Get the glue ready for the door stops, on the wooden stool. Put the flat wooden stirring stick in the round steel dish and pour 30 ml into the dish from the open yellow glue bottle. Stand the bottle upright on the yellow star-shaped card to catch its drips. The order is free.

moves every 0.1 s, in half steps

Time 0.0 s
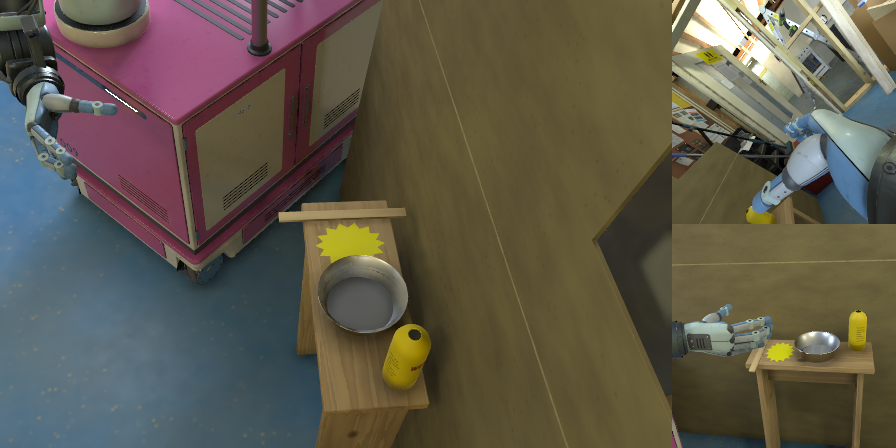C552 R432656404593499463463507407081t513490603i518589604m503590605r489590602l476588586e399564492

R501498502
R512502497499500503500
R527508491501498506500
R547514482503498512500
R563520477505498516500
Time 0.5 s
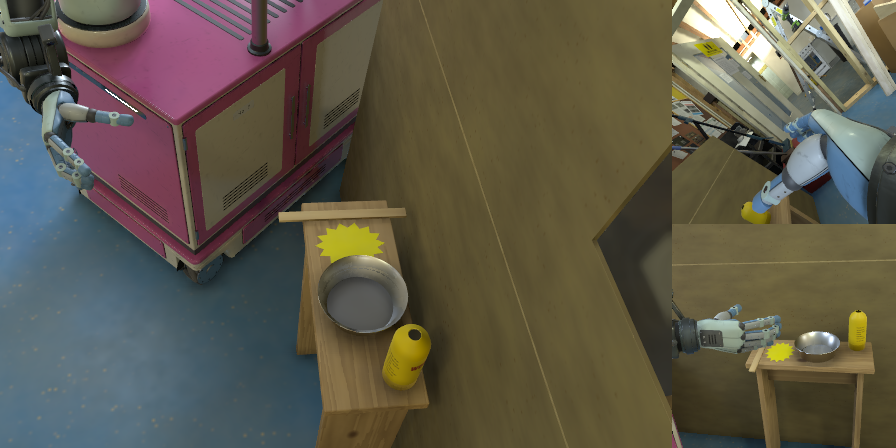C552 R439659401593506464464506407081t513490603i518589604m503590605r489590602l476588586e401565491

R576526472505498520500
R585528466504498523500
R591530465504496523500e550516482
R589530466506496522500e554518482
R589530466506498522500
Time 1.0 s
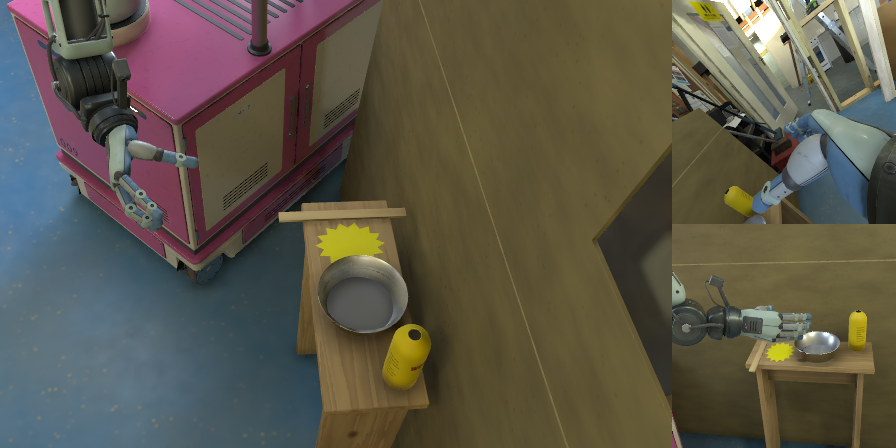C552 R463668391591527468466504406081t513490603i518589604m503590605r489590602l476588586e413569486

R591532465507498524500
R589530466505498525500
R589528466504496523500e561526485
R591530465506496522500
R588532464506498522500
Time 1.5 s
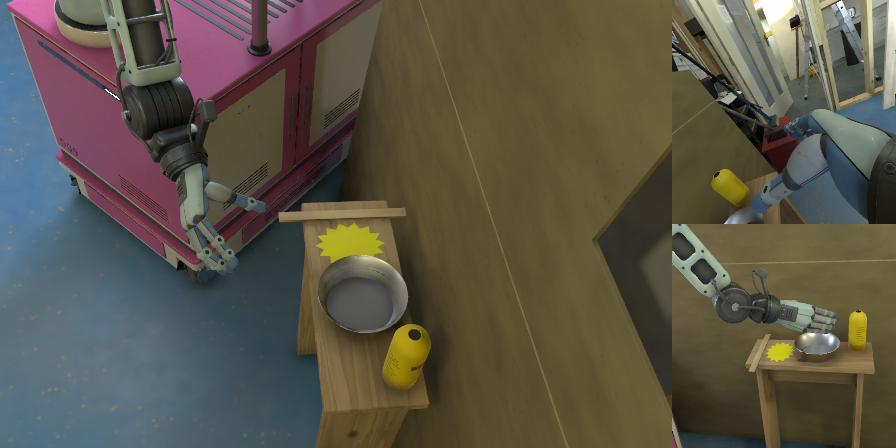C552 R487678381584547473468502405081t513490603i518589604m503590605r489590602l476588586e428576481

R589534466503498521500
R587536467505498520500
R586538468504498519500e577550489
R584540469503498517500e581556492
R587544470503498512500e580562490
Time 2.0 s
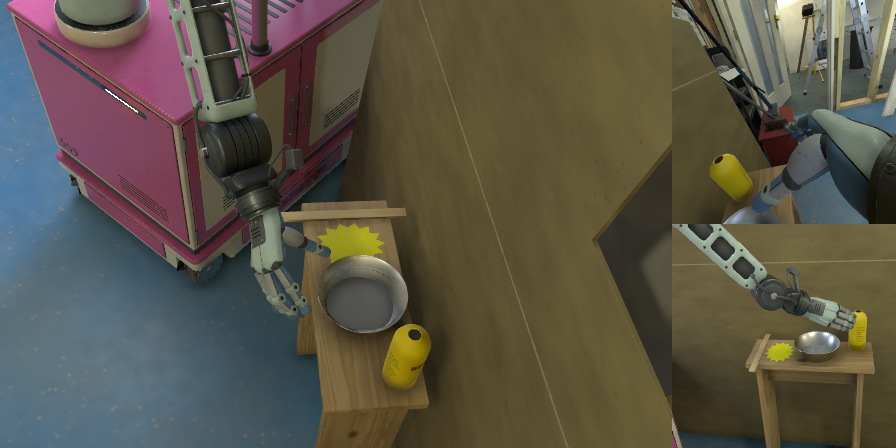C552 R511690372575562477471500404081t513490603i518589604m503590605r489590602l476588586e448589477

R581548471502500511500
R575550474501500509500
R567548477501500506500
R552540481
R540530488
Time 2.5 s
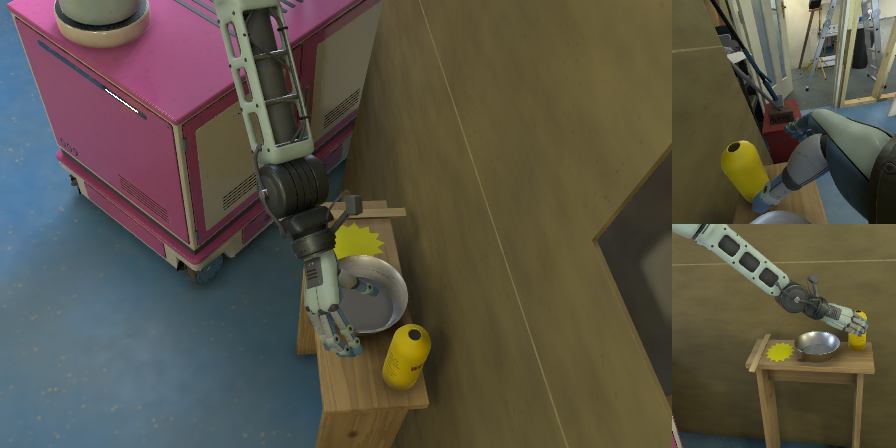C552 R529703366571567479471500404081t513490603i518589604m503590605r489590602l476588586e464606474

R522518494
R509506499
hold
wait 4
R499494503
hold
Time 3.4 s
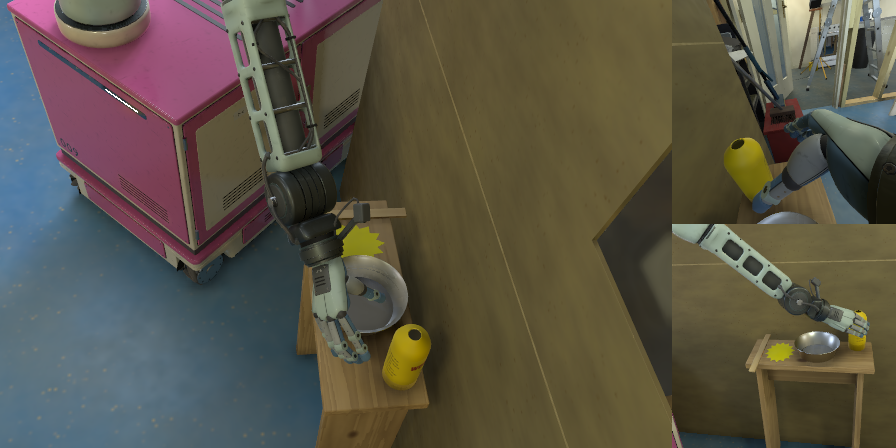C552 R531705365571567478471500404081t513490603i518589604m503590605r489590602l476588586e467610474

hold
R501498502t500501500i500499500m500499500r500499500
R512506497t500503501i500498501r500496500l500497502
R527516495t500514503i500493502m500495500
R542530492t500506502i500496501m500499500
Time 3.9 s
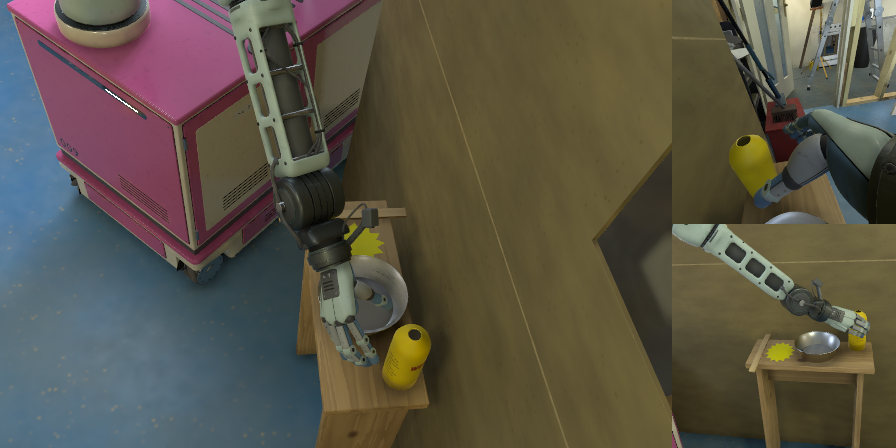C552 R535707364571567478471500404077t513497605i518585606m503587605r490586602l476585587e469613474

R547536489t500501500i500499500m500497500
R548538490500498500500t500495499
R539530491
R528524493
R521518497
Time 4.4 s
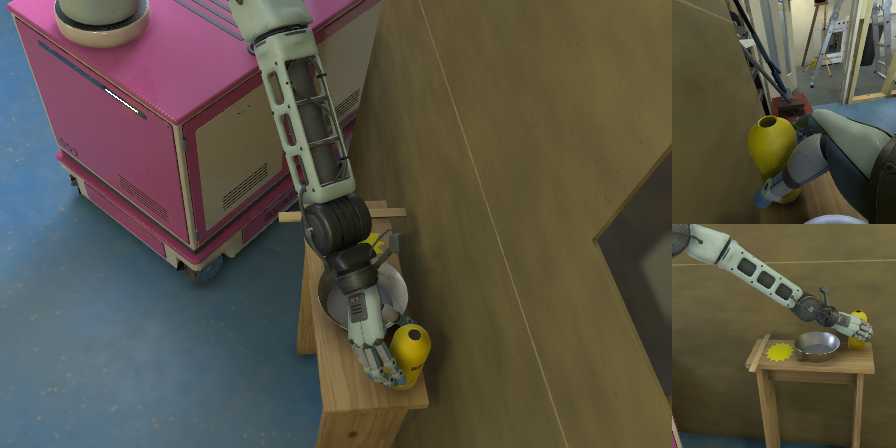C552 R545717361571567479472500404079t512493604i518585605m503585605r490586602l476585588e476627472

R511506498
R504500500
hold
hold
R499496503t500504500i500495500m500496500r500496500l500497502
Rt500505500i500494500m500495500r500495500l500496502
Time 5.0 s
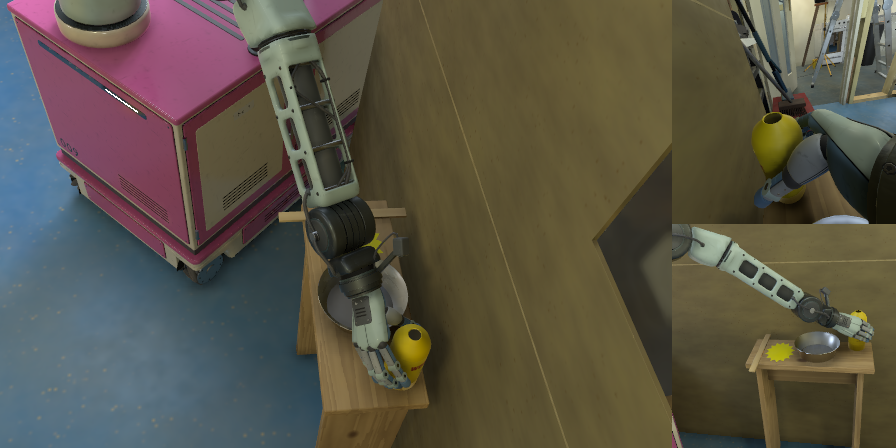C552 R547717361571567479472500404078t513494605i518584605m503585605r490585602l476584588e477629472

Ri500495500m500495500r500495500
Rt500504500i500495500m500495500r500495500l500497501
Rt500504500i500494500m500495500r500495500l501496501
Rt500504500m500495500r500495500
Rt500504500i500495500m500495500r500495500l500493502
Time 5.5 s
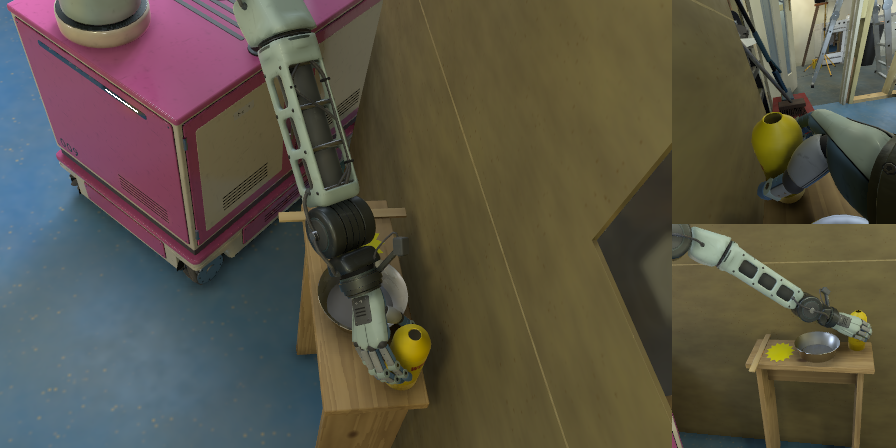C552 R547717361571567479472500404062t513501605i518575605m503576605r490577602l477578590e477629472

Rt500504500i500494500m500495500r500495500l500490501
Rt500504500m500495500r500495500
Rt500504500i500495500m500495500r500495500l500494500
Rt500504500i500495500m500495500r500495500l500494500
Rt500501500i500499500m500499500r500494500l500499500
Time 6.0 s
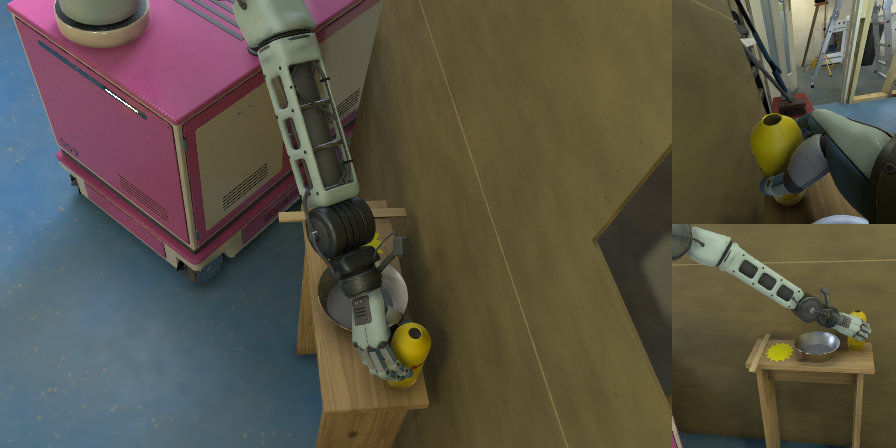C552 R547717361571567479472500404052t513506605i518569605m503571605r490569602l477566591e477629472

Rt500509500i500496500m500498500
Rt501519498i500492499m500496499r500498500
Rt501525497i500489499m500495499r500498500
Rr500497500
Rt501524496i499487498m500492499l500498500
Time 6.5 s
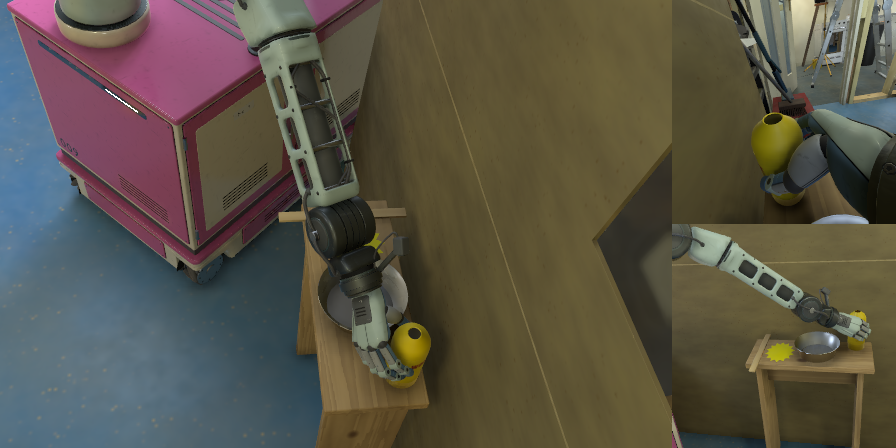C552 R547717361571567479472500404049t513508605i518568605m503570605r489568602l477566591e477629472

Rr500496499
hold
R499494503t500523496
R498478504
R498458508
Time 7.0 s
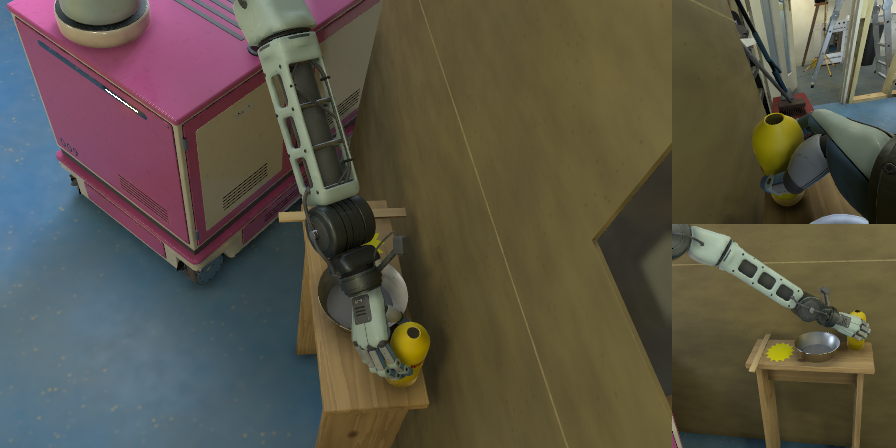C552 R546716361571567479472500404049t513508604i517568605m503570605r489568602l477565591e477628473

R495438524506502499500
R491432540514504496500
R486448555524506493500
R483474566532506491500
R483492570534506491500
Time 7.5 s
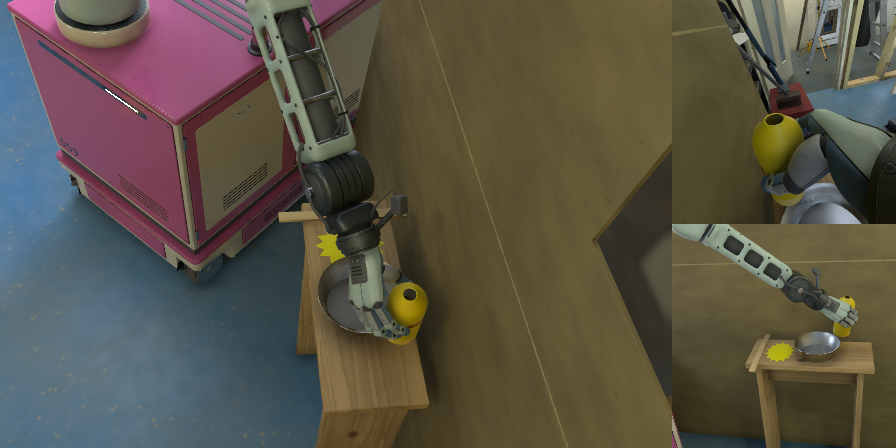C552 R544704373574566487468517407049t513508604i517568605m503570605r489568602l477565591e470610477

R483496570536508490500
R484498572536508490500
R481496569534506491500t502525496i500486498m501491499r501497500l500498500
R483496566534506491500
R484500560535506489500
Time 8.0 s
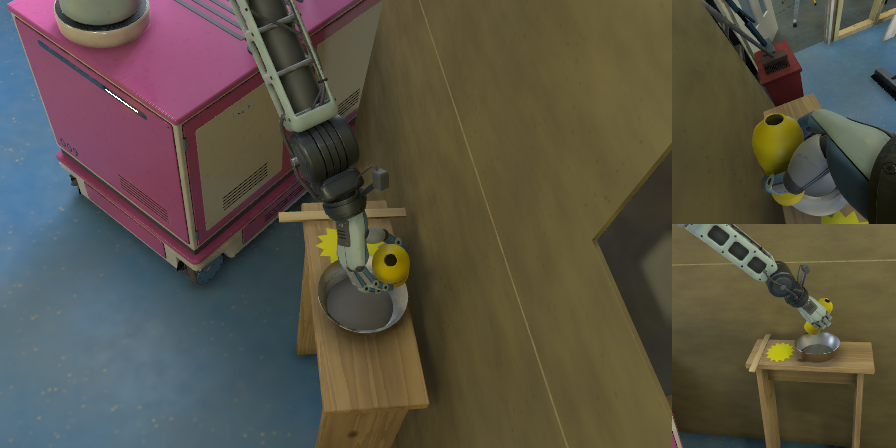C552 R539704392579561502465549420048t513508604i518568605m503570606r490568602l477563591e458598476

R485502550535504489500
R486502539535504489500
R489504529535502489500e443508455
R490506522535502489500e443518450
R492506510537502488500e449526449
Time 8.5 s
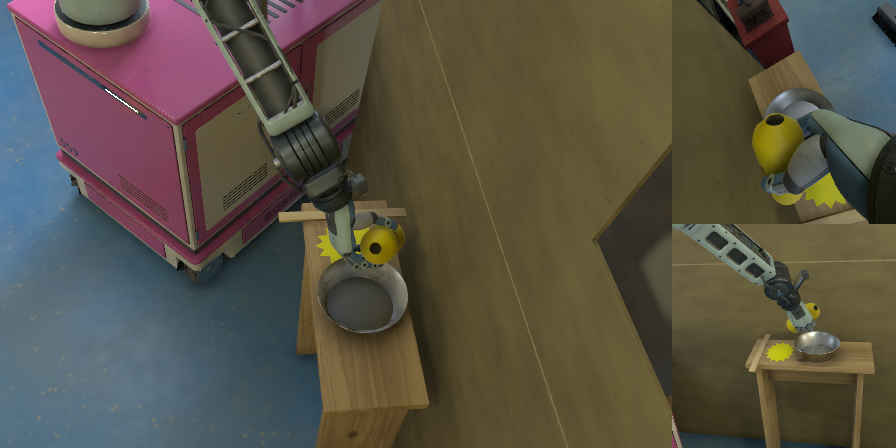C552 R536706402586549517469576443048t513508604i518568605m503570606r490568602l477563591e444598466

R495506503537500488500e456536449
R496508498532498488500
R497508495528500488500
R497506495524500490500
R496502498519498493500
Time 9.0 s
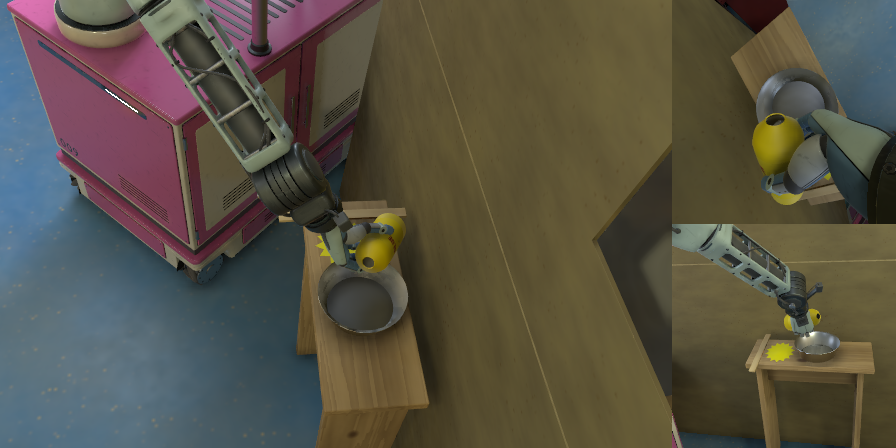C552 R536708402590532529477592467048t513508604i518568605m504570606r490568602l477563591e434607455

R497500499
hold
hold
hold
hold
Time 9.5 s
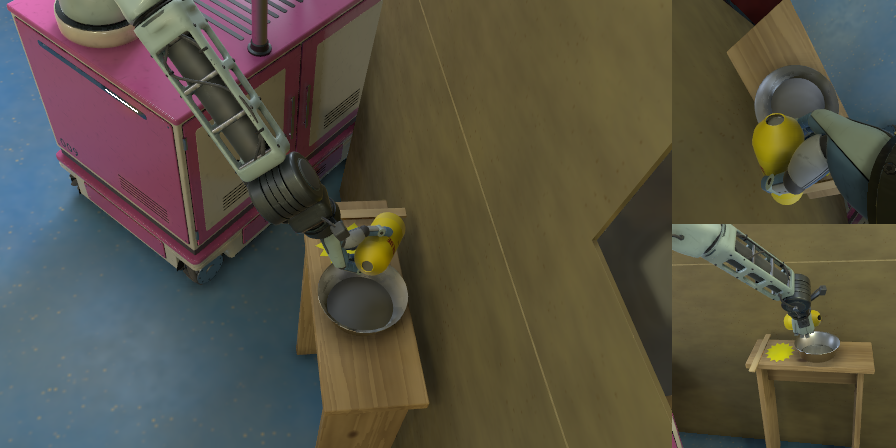C552 R535709402590530531479593471048t513508604i518568605m504570606r490568602l477563591e433609453

hold
R502496503
hold
hold
hold
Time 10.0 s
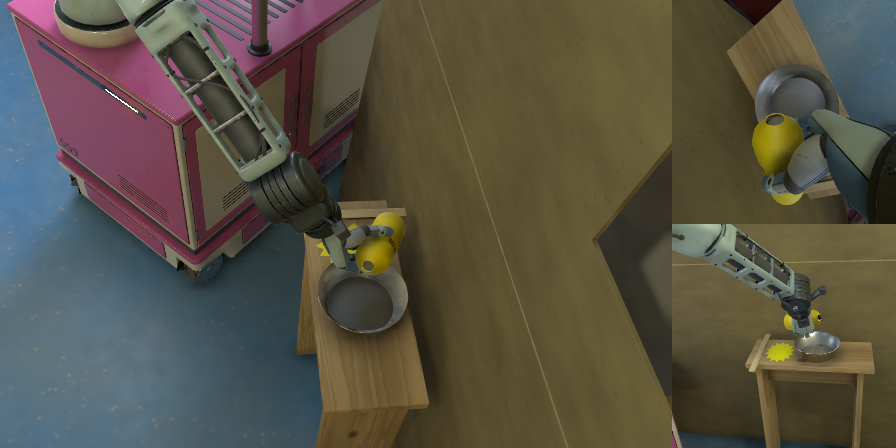C552 R536709402590530531479593471048t513508604i518568605m504570606r490568602l477563591e434609453

hold
hold
hold
hold
hold
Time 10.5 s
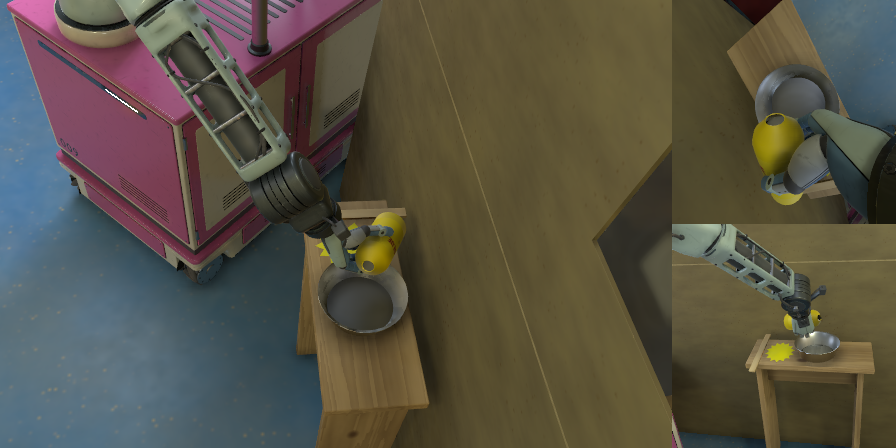C552 R536709402590530531479593471048t513508604i518568605m504570606r490568602l477563591e434609453

hold
hold
hold
R498500501510500497500
R498504501519500493500
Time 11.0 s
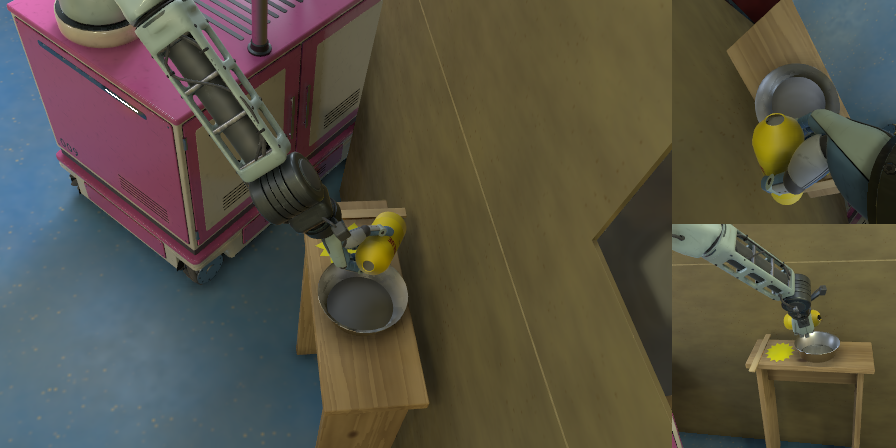C552 R536709402591528532480594473048t513508604i518568605m504570606r490568602l477563591e433610453

R496508500523498491500
R498504501521498492500
R499502503518498494500
R498500501515498494500
R498500501511500496500
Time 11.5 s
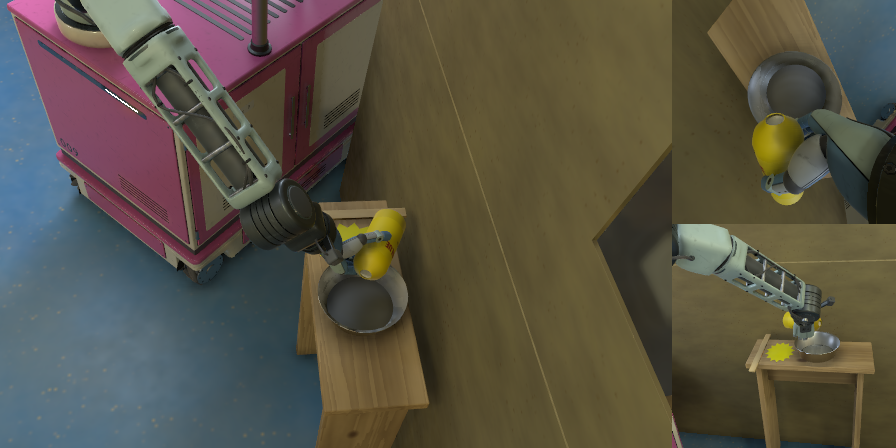C552 R535711402591516537486599491048t513508604i518568605m504570606r490568602l477563591e430618447

R501500502510500497500
R500498504508500498500
R499500503505500497500
hold
hold
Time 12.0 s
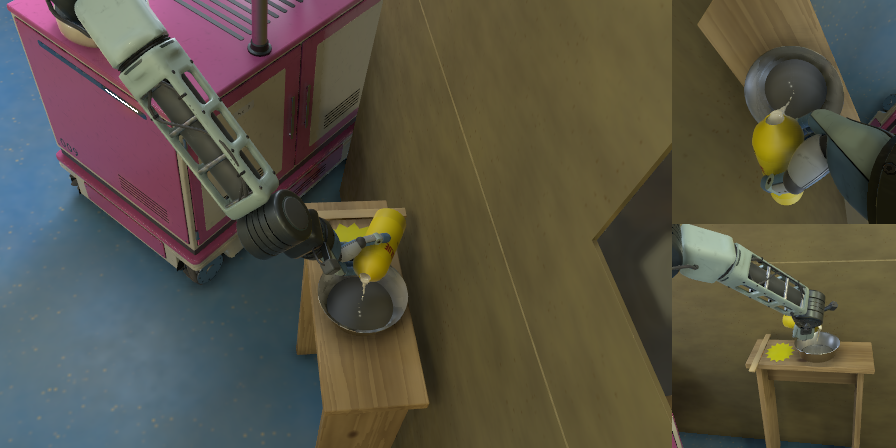C552 R536711402592512538489599497048t513508604i518568605m504570606r490568602l477563591e429621446

hold
hold
hold
hold
hold
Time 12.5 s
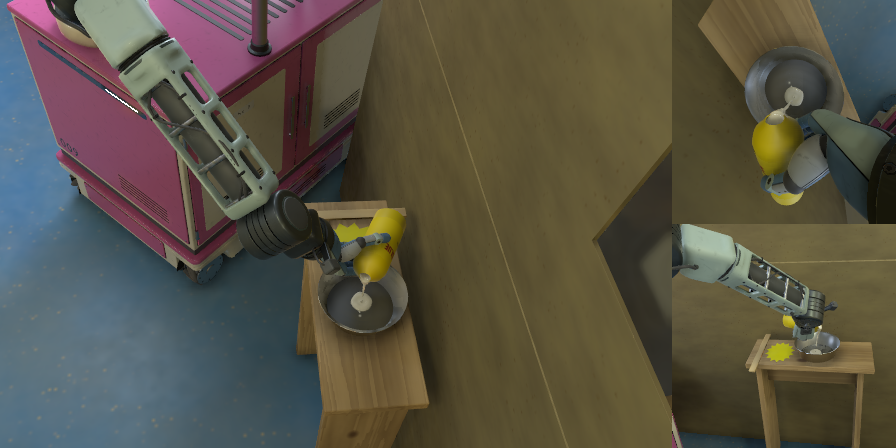C552 R536711402592512538489599497048t513508604i518568605m504570606r490568602l477563591e429621446

hold
hold
hold
hold
hold
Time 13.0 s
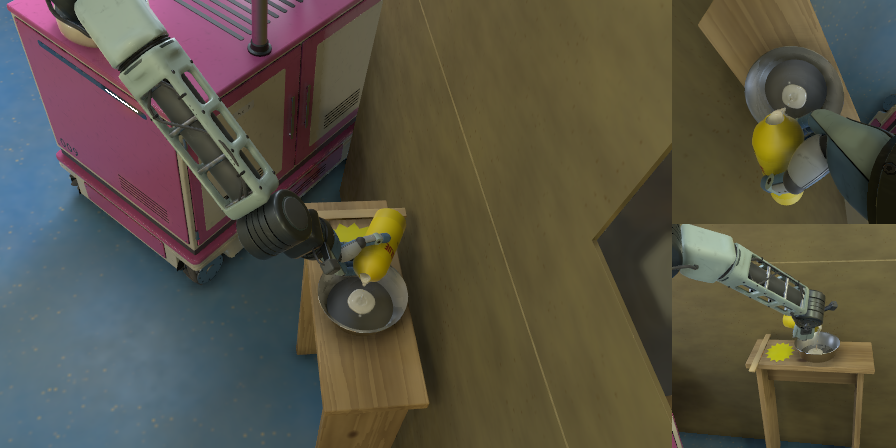C552 R536711402592512538489599497048t513508604i518568605m504570606r490568602l477563591e429621446

hold
hold
hold
hold
hold
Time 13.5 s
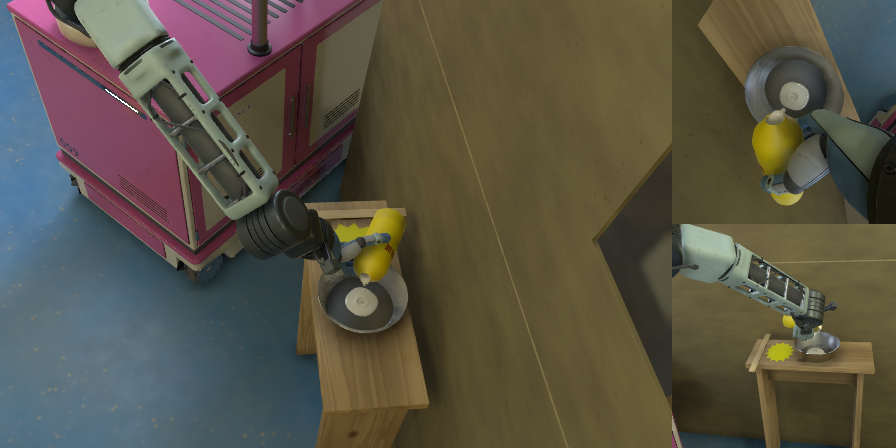C552 R536711402592512538489599497048t513508604i518568605m504570606r490568602l477563591e429621446

hold
hold
R498496501503500501500
R498496501504498500500
hold
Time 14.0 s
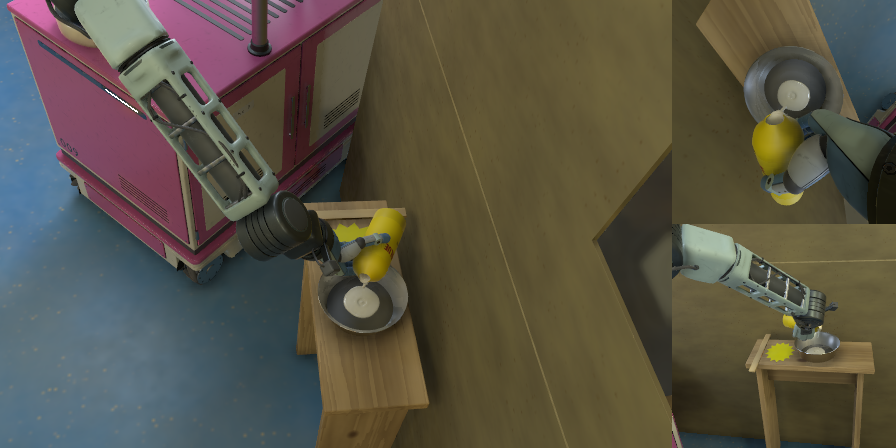C552 R535711402592511539489599499048t513508604i518568605m504570606r490568602l477563591e429622445

hold
hold
hold
hold
hold
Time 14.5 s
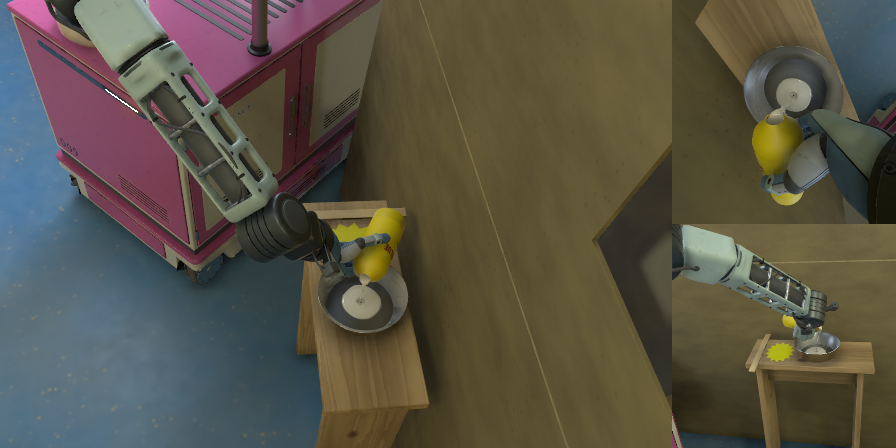C552 R535711402592511539489599499048t513508604i518568605m504570606r490568602l477563591e429622445

hold
hold
hold
hold
hold
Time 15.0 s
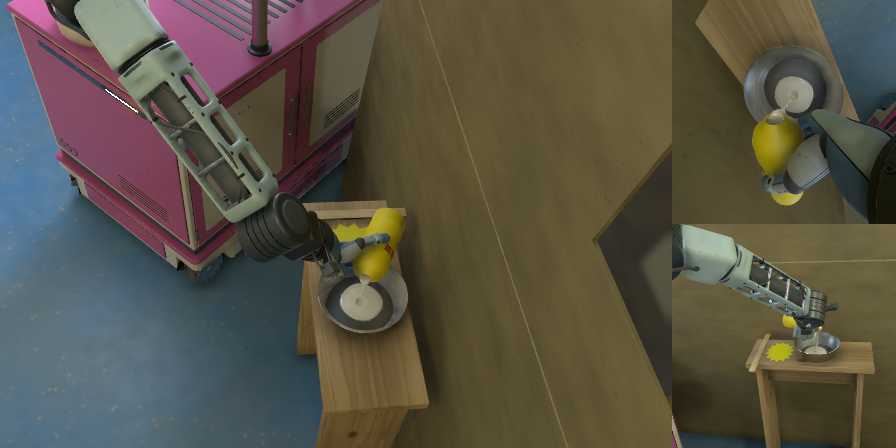C552 R535711402592511539489599499048t513508604i518568605m504570606r490568602l477563591e429622445

hold
hold
hold
hold
hold
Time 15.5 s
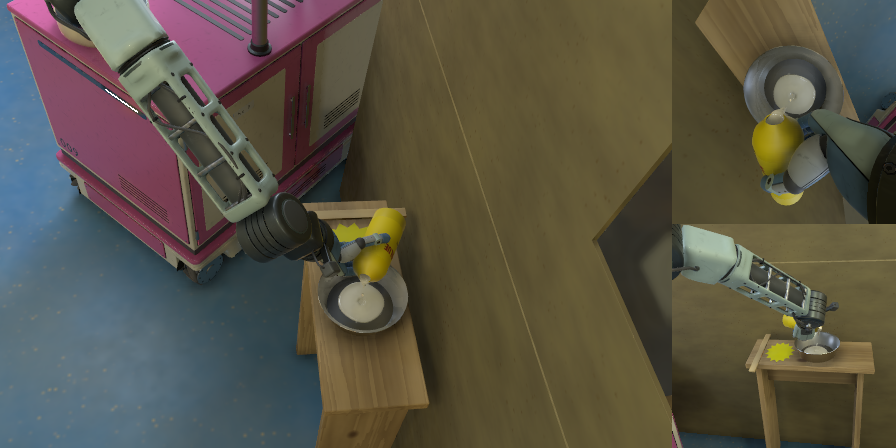C552 R535711402592511539489599499048t513508604i518568605m504570606r490568602l477563591e429622445

hold
hold
hold
hold
hold
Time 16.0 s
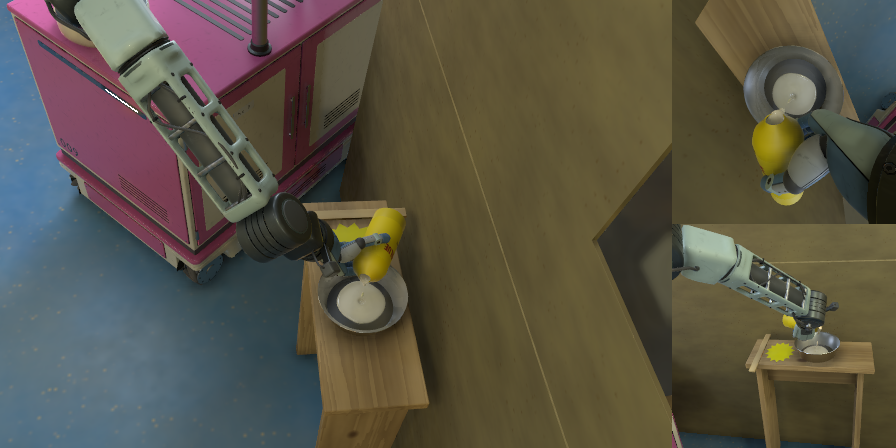C552 R535711402592511539489599499048t513508604i518568605m504570606r490568602l477563591e429622445

hold
hold
R501494502498500501500
R501492502485500506500
R499488503472500512500
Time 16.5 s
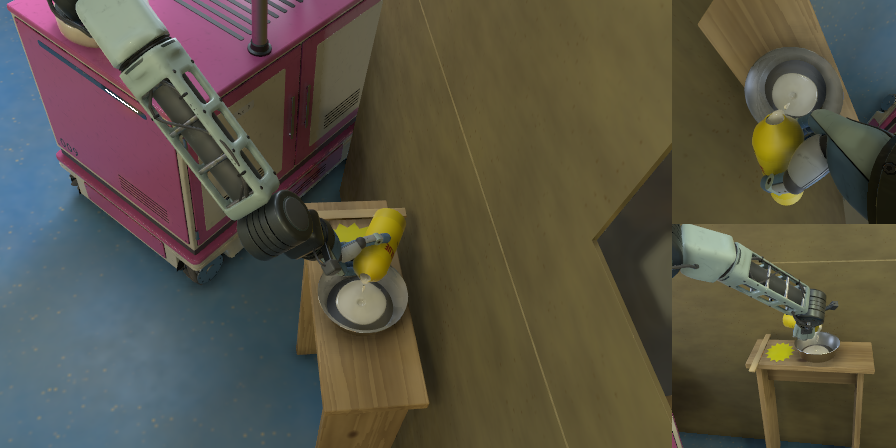C552 R535711402591514538487599495048t513508604i518568605m504570606r490568602l477563591e430620446

R500486504466500513500
R502486503466500513500
R502486503466500513500
R500484504464500514500
R501484506463502512500
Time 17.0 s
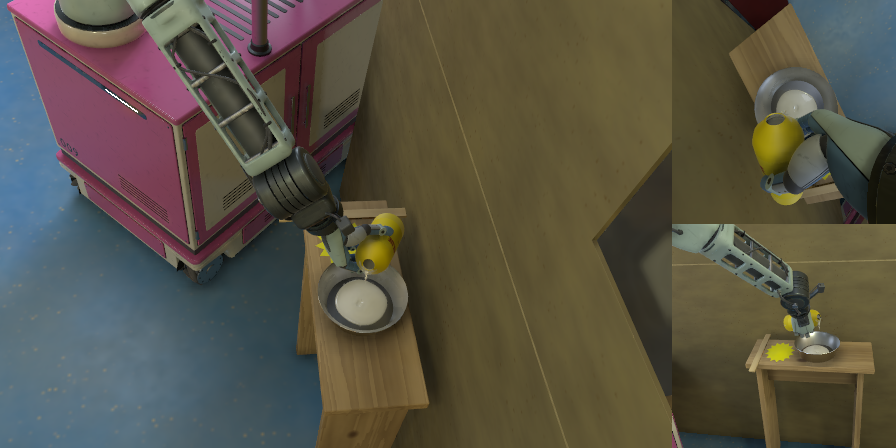C552 R536708402588537530475590463048t513508604i518568605m504570606r490568602l477563591e437606456

R501484506465502511500
R501484509466500513500
R500482512464500514500
R499484514464498514500
R497486518465496511500
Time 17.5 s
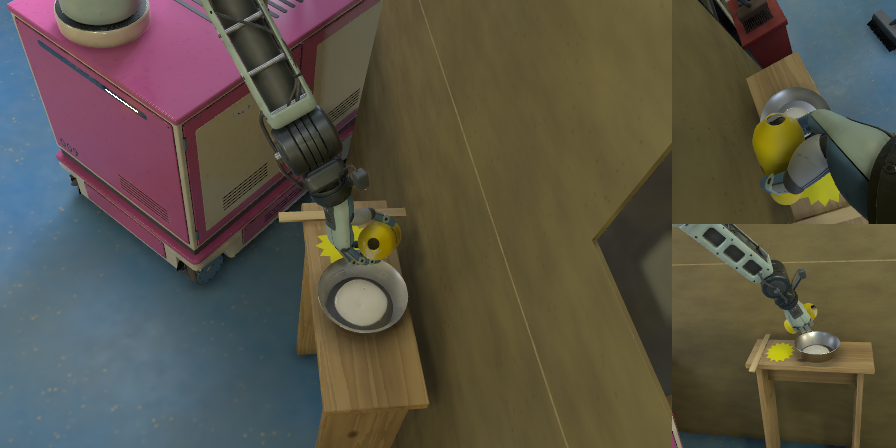C552 R536705404582555515466569436048t513508604i518568605m504570606r490568602l477563591e448595471

R495490524466494509500
R491490528466492509500
R489492532466488509500
R488494535467488508500
R486496536467488508500
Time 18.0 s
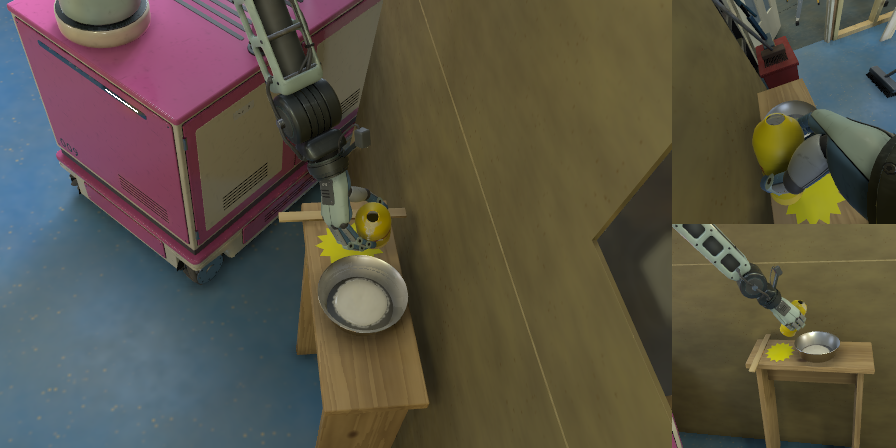C552 R533704411577564503468542415048t513508604i518568605m504570606r490568602l477563591e457588486

R486494539466486509500
R486496539466486509500
R486498539467486508500
R486512536469488507500e540508541
R487530533471488506500e547522533
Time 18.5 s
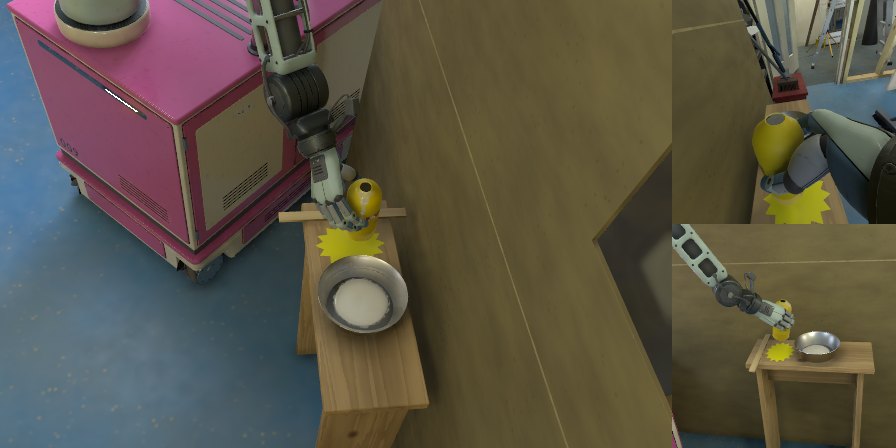C552 R530704419573568493477514404048t513508604i518568605m504570606r490568602l477563591e466586500

R491544524480492505500
R495552512489496502500
R499544505
R498528501
R498512501
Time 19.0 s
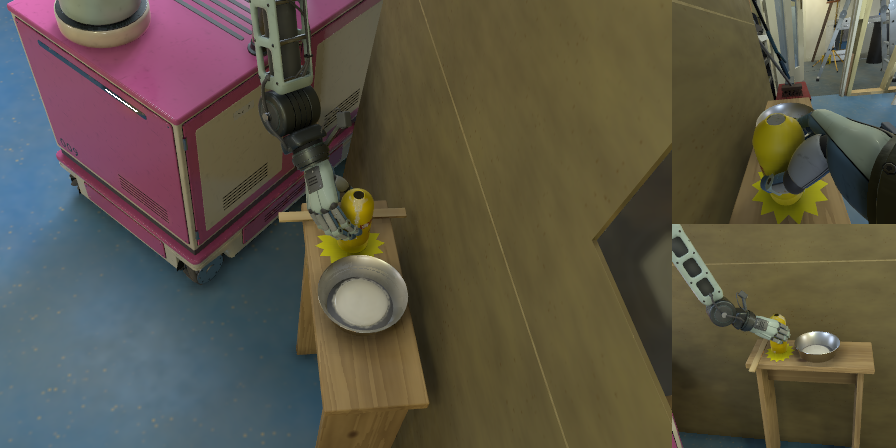C552 R528717423572569488482501402048t513508604i518568605m504570606r490568602l477563591e474594499

hold
hold
hold
hold
hold
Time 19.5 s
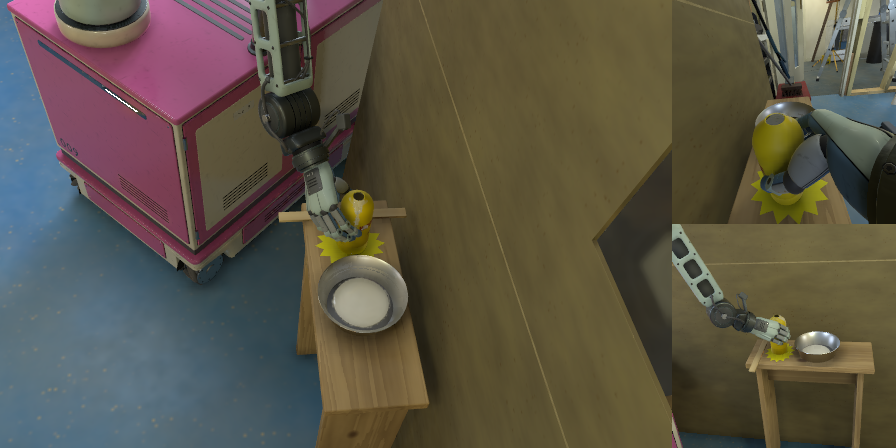C552 R528717423572569488482501402048t513508604i518568605m504570606r490568602l477563591e475595499

hold
Rt500515498i500491499m500494499r500498500
Rt500503500i500498500m500499500r500499500
Rt500499500i500501500m500501500r500501500l500501500
Rt500498500i500503500m500503500r500503500l500503500
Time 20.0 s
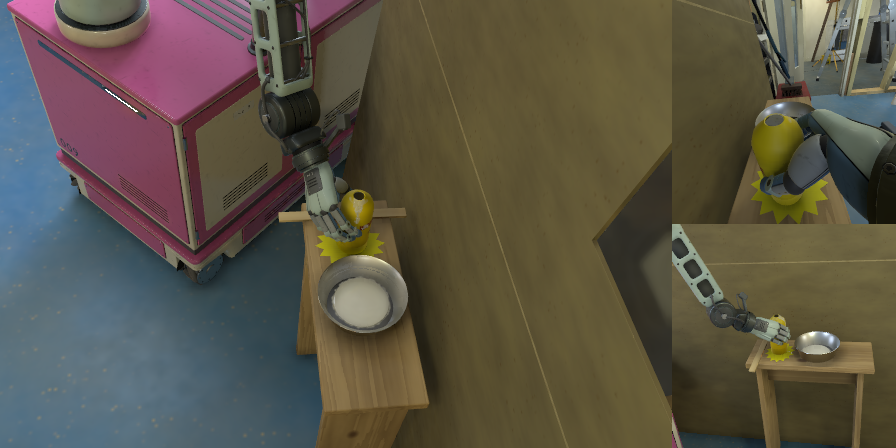C552 R528717423572569488482501402051t513506604i518568605m504570606r490568602l477563591e475595499

Rt500497500i500504500m500504500r500504500l500505500
Rt500495500i500507500m500506500r500508500l500509500
Rt500487500i500514500m500513500r500513500l500517497
Ri499514500m500512500r500514500l500516496
hold
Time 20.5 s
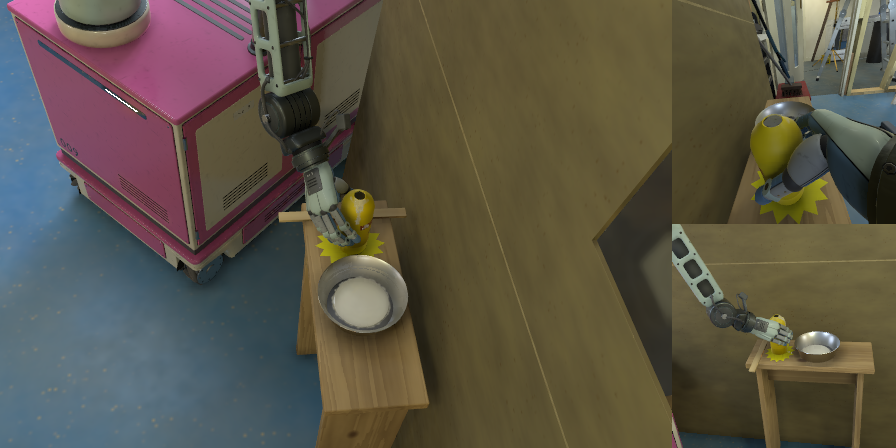C552 R528717423572569488482502402077t513494604i518583606m504583606r490582603l477580589e474595499

hold
R497494502t499500500
R488486503t500501500
R474474506
R461460509
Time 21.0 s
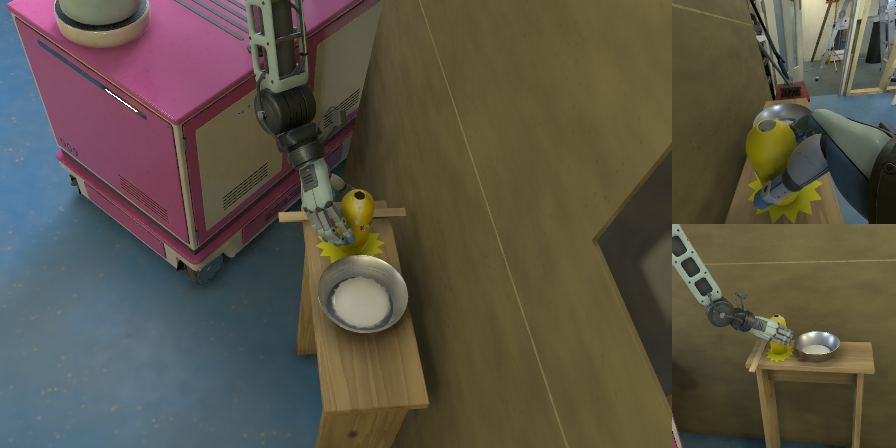C552 R525715423572569488482502402081t513493604i517586605m504586606r490586603l477584588e472592499

R452452510
R456454507
R465464507e470468513
R482482506
hold
